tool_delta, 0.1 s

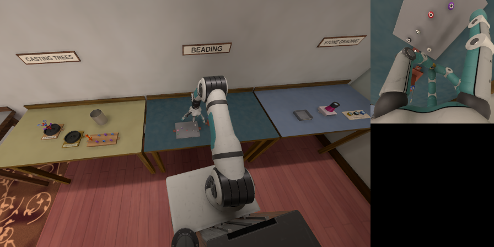R 80 902 695, 0 100 0, 19 0 98, 9, tips 0 -12 132, 99 -32 140, 7 10 132, -8 10 132, -90 -29 145. Camera 1799, 0 81 58, 100 0 0

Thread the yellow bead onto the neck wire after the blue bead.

R463515465500500499491t500506495i495501503m497495496r505495496l501500501
